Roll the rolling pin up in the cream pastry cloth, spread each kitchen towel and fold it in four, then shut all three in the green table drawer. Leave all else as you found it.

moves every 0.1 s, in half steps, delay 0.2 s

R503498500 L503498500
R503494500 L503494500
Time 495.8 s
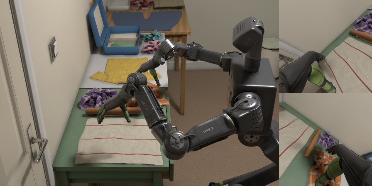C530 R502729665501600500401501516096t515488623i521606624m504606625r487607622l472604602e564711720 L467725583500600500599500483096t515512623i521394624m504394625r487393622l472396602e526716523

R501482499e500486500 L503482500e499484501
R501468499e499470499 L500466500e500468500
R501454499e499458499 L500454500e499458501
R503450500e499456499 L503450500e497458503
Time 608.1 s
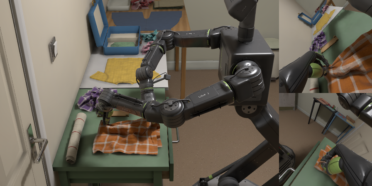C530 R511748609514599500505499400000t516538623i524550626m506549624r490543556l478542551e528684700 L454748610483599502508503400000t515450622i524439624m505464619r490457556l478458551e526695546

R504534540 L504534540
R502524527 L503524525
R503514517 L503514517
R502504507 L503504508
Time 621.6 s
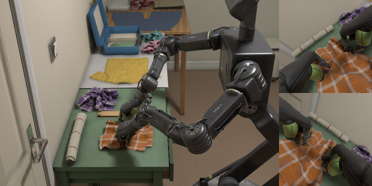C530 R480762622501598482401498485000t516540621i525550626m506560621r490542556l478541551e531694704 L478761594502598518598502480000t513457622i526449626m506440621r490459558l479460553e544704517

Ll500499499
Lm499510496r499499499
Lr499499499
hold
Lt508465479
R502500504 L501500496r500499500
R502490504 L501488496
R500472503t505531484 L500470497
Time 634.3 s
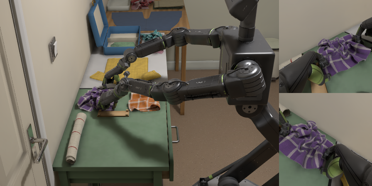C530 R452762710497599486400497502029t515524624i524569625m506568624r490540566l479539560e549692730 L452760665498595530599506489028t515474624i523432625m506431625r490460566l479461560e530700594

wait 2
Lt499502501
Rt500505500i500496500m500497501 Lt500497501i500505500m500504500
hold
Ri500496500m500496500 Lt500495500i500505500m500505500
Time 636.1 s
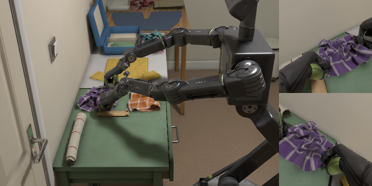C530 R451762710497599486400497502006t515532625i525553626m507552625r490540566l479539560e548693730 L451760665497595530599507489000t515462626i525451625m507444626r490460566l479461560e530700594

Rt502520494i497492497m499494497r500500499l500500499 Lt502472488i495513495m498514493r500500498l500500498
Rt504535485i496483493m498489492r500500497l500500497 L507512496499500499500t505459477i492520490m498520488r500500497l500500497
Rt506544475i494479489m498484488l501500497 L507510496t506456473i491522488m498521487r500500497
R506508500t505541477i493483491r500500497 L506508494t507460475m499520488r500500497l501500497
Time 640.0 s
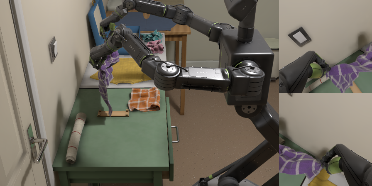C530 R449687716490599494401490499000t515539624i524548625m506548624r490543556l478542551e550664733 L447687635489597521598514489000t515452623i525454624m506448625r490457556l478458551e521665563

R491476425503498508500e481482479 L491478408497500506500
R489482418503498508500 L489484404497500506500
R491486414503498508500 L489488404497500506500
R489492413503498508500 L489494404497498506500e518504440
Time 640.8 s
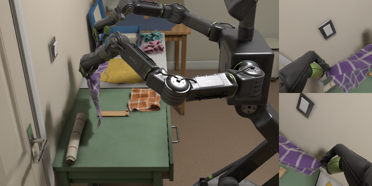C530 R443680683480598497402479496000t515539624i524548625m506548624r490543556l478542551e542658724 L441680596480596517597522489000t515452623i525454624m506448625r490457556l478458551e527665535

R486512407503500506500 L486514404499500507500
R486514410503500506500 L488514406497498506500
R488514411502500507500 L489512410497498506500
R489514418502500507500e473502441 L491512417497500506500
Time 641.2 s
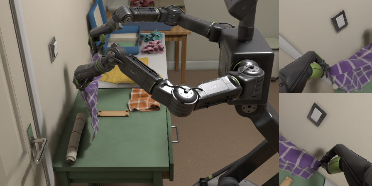C530 R440683662475597499403475495000t515539624i524548625m506547624r490543556l478542551e535658714 L438683574476596517596526489000t515452623i525454624m506448625r490457556l478458551e532669524

R491510428503500506500e479498444 L491512428497500506500e519508477
R493506441502500504500e483502451 L493510438499500504500
R495506453500500503500e488504461 L495502453499500504500
R495506468500500503500e489504468 L496504466
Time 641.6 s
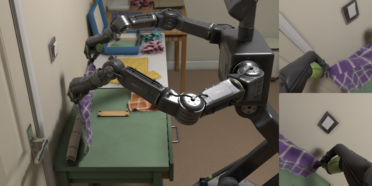C530 R437686645471596501404471494000t515539624i524548625m506547624r490543556l478542551e530658702 L435686557473595515595529489000t515452623i525454624m506448625r490457556l478458551e537672517

R498502479 L498502479
R500500489500498503500 L501500487500498503500
hold
R504498501
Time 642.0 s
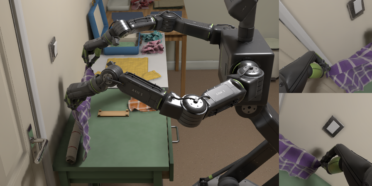C530 R435687638470595501405470494000t515539624i524548625m506547624r490543556l478542551e527658695 L434687549471595515595530489000t515452623i525454624m506448625r490457556l478458551e539673514

hold
hold
hold
hold
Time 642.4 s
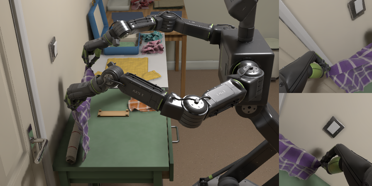C530 R435687637469595501405469493000t515539624i524548625m506547624r490543556l478542551e527658695 L434687549470594515594531490000t515452623i525454624m506448625r490457556l478458551e539673514

R503498506 L502498504
R503498508 L502498507
hold
R503498503
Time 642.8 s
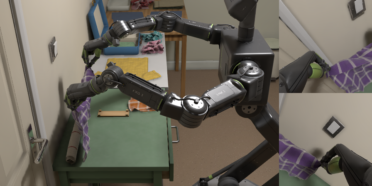C530 R435687638469595501405469493000t515539624i524548625m506547624r490543556l478542551e527658695 L433687549470594515594531490000t515452623i525454624m506448625r490457556l478458551e539673514

hold
hold
hold
hold
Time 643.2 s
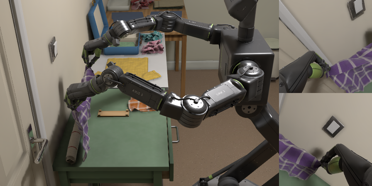C530 R435687638469595501405469493000t515539624i524548625m506547624r490543556l478542551e527658695 L433688550470594515594531490000t515452623i525454624m506448625r490457556l478458551e539673514

hold
hold
R506506503 L507506501
R509518503 L510518501499502499500
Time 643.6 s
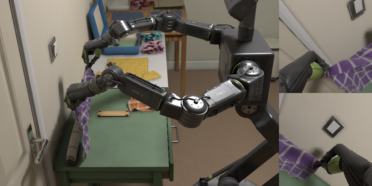C530 R435687638469595501405469493000t515539624i524548625m506547624r490543556l478542551e527658695 L433688550470594515594531490000t515452623i525454624m506448625r490457556l478458551e539673514

R516538504500502497500 L516534501500502497500
R523552502 L523548502500500497500
R534562502500500497500 L534560502498500496500
R547564503500500494500e506524528 L545562502500500494500
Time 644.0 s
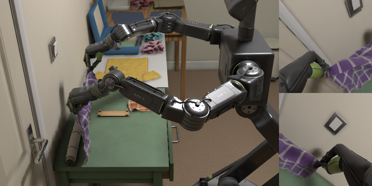C530 R437694638470596501405470494000t515539624i524548625m506547624r490543556l478542551e527661697 L436693550472595515595530489000t515452623i525454624m506448625r490457556l478458551e540675512

R558560503500500494500e506516525 L558560500500500494500
R565556501500500492500 L566556500498500493500t503482492m499510495
R569554500500500492500 L571554501497500492500e543508466
R571550498500500492500 L571548501494500492500t503478489i495511495m500512493
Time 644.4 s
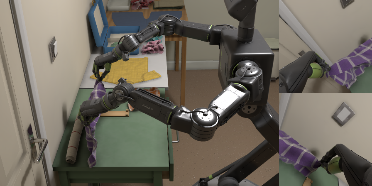C530 R448708638474596501404474494000t515539624i524548625m506547624r490543556l478542551e529665703 L446708549476596514596526489000t515452623i525454624m506448625r490457556l478458551e547681506

R572550500498500490500 L574548501493500490500t504475486i494513494m501514492
R574548501500500489500 L574548501493500490500t505471483i494516492m499516491
R574548501501498490500 L574546501491498492500t506468480i494518490m499518488
R572548500501500490500e506518514 L575546502490498490500t507466478i493518490m501520488
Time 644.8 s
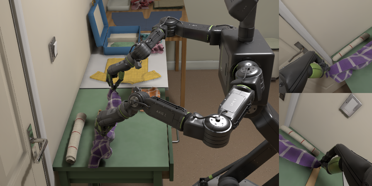C530 R464719638480598500402480494000t515539624i524548625m506547624r490543556l478542551e531670709 L462719549482598510597519488000t513451622i523454624m504448625r490457556l478458551e557683499

R574550498500500489500e504514510 L575548502491500489500i493517490m499520487
R572548500498500490500 L571548501493500490500
R572552500498500490500 L571552501493498490500t505473482i493516491m500519487
R569554500501500490500 L571552501494498492500t503480489i495513494m500516491r499499499
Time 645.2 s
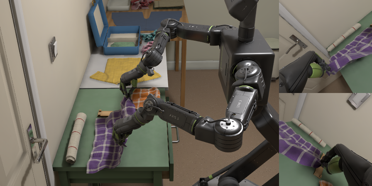C530 R480730637488599500401488494000t515539624i524548625m506547624r490543556l478542551e533674713 L478730548488599504599512488000t515446621i524455624m505447626r490457556l478458551e566684494

R566556500501500490500 L568556501497500492500t502488494i496509496m500512493l500499499
R564558500498500490500e504530501 L564558500498502490500t502491496i497508496m501510494
R564560500500500489500e504532501 L564558500500500489500
R561560500501500490500e503532497 L564558500500500489500l500501501
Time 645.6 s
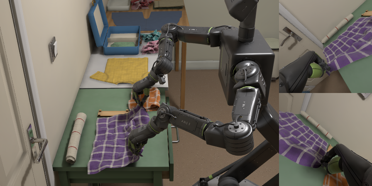C530 R495743637495600500400495494000t515540624i524548625m506547624r490543556l478542551e534681714 L493743548495600500599505489000t514446621i523453625m504447626r490456555l478458550e573685491

R555554500500500492500 L557552501500500492500r500500501
R547544500498500493500 L547544500498500493500
R535532501500500494500 L535530501500500494500
R523520502 L523518502l501500500
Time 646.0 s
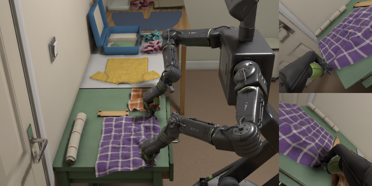C530 R508755637502600500400502494000t515540624i524548625m506548624r490543556l478542551e535688714 L506755548502600500599498489000t516446621i525454624m506446626r490456556l477458551e579685489

R510508501 L510508501i495508497
R504500501 L504502501499500499500
hold
R501498501 L501496501
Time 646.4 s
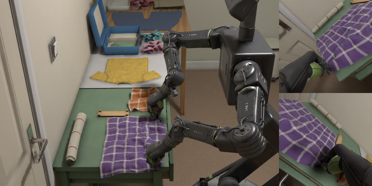C530 R512759637504600500400504494000t515540624i524548625m506548624r490543556l478542551e536692714 L510759548504600500599497489000t516446621i525453625m506446626r490456556l478458551e580686489

hold
hold
hold
R500498500 L500498500
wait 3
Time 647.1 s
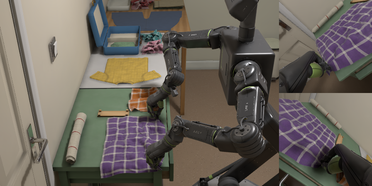C530 R512759637504600500400504494000t515540624i524548625m506548624r490543556l478542551e535692714 L510759547504600500599496489000t516446621i524452625m506446626r490456556l478458551e580686489

Rt505535481i495484492m498486491r500500501 Lt501495497i497507497m500508495r500501501l500500501
Rt502514493i499502499m500503498r501498503l500499501 Lt500512502i501494501m501496498r500502504l500500503
Rt500487500i502521501m500522501r500499505l501499504 L501496501t500526504i502476502m501482499r500502507l501502506
Rt500476501i502527501m500527502r500499505l501498505 Lt500532505i501470502m501477500r500502508l501502507
Rt499472502i499520499m500525502r500499504 Lt500540505i500474501m501478500r500501505
Rt499486501i499511499m500511500r500500502 Lt500521501i498490499m500491500r500501503l501501503
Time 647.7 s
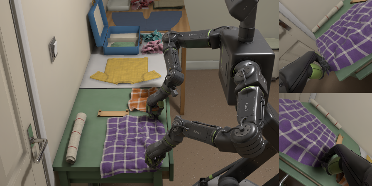C530 R512759637504600500400504494010t516536623i525561626m506561624r490541560l478541554e535692713 L510759547504600500599496489003t515456622i525441626m506435625r490459562l478460555e580686489

Ri499503500m500503500r500500502l500500502 Lt499508500i499497499m500499500
Ri500501500m500499500r500500502 Lr500500501l500500501
Rt500501500r500500502l500500502 Lt500499500
Rr500500502
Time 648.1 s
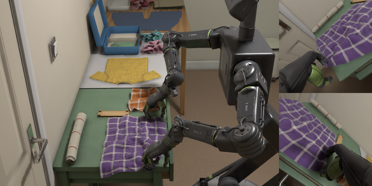C530 R512759637504600500400504494046t515516624i524577626m506577625r490541564l478540558e535692714 L510759547504600500599496489046t515484624i524423625m506423625r490460566l479461560e580686489

hold
Rr500499501l501499501
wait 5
R501496501
R501494501 L501492501
R501488501 L501486501
R503476503 L501474501
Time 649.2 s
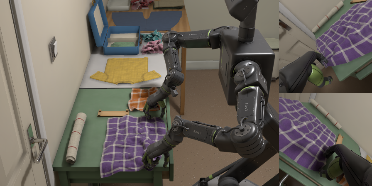C530 R512759637504600500400504494045t515517624i524577625m506577625r490540566l479539560e535692714 L510759547504600500599496489046t515484624i524423625m506423625r490460566l478461560e580686489

R503462503 L503460503
R501454501500498500500e496470504 L502452504500502500500
R501452499500496500500e494464506 L497452506501504501500
R503460494499490499500 L490460510500510503500
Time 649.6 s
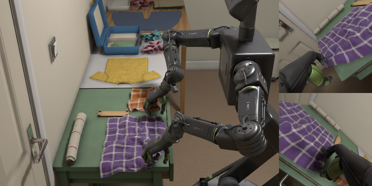C530 R512753637504600500400504494045t515517624i524577625m506577625r490540566l479539560e535689714 L510752547504600500599496489046t515484624i524423625m506423625r490460566l478461560e581684488

R504472487499482499500 L482472516499520501500
R504482482497474500500 L475484523499528501500
R504492476496468499500 L471492528499534504500
R504496473496466499500 L470496532499536504500
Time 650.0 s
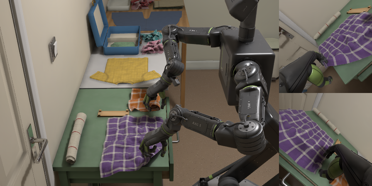C530 R512746634504600500401504484045t515517624i524577625m506577625r490540566l479539560e535683715 L507745550503600499597497478046t515484624i524423625m506423625r490460566l478461560e581683488

R504498473496464499500 L468498530499536504500e468506511
R505498474496464499500 L468498530499536504500e466506512
R505498474496464499500 L468496530499536504500e466506512
R504498473496464499500 L468496530499538504500e464508515
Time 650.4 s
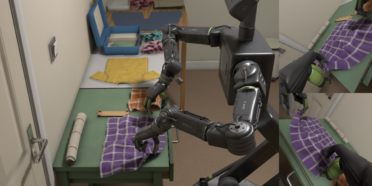C530 R512745628506600499409505458045t515517624i524577625m506577625r490540566l479539560e535682716 L499745556499600498588499452046t515484624i524423625m506423625r490460566l478461560e574685491

R504496473497464497500 L468498530499538504500e461506518
R506496473497464497500 L468498530500536506500e462508519
R505498472496464499500 L468496528499536507500
R506498473496464499500 L470496529497538506500
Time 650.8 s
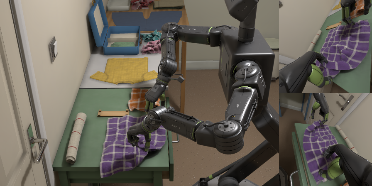C530 R513745622508600498424505435045t515517624i524577625m506577625r490540566l479539560e534680715 L492745563496600498571501430046t515484624i524423625m506423625r490460566l478461560e566686494

R505498474496464499500 L468496530499538504500
R504498473496464499500e488486478 L468498530499536504500
R504496473496464499500e487484473 L467498529497536506500
R504496473496464499500 L468496528497538506500
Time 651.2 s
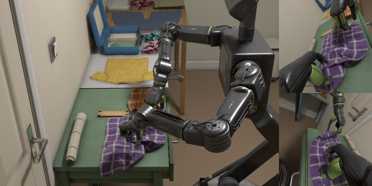C530 R514745616510599498445504417045t515517624i524577625m506577625r490540566l479539560e532678712 L484745569492600499549503413046t515484624i524423625m506423625r490460566l478461560e557688499

R506498473496464499500 L470496529499538504500
R506496473496464499500 L468496530499536504500
R505496474499464499500 L468500530499536504500
R505500472499466499500 L468502530499532504500
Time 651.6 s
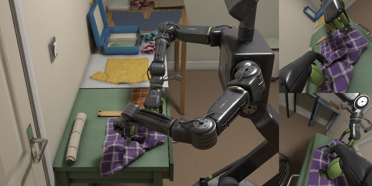C530 R515745609512599498469502405045t515517624i524577625m506577625r490540566l479539560e530676706 L477745575489599500522503403046t515484624i524423625m506423625r490460566l478461560e548691507

R506504470496470499500 L465510531497524503500
R506512467496476499500 L463520533497516503500
R508524463497484500500 L461526538
R508534460500492500500e490520455 L463530536
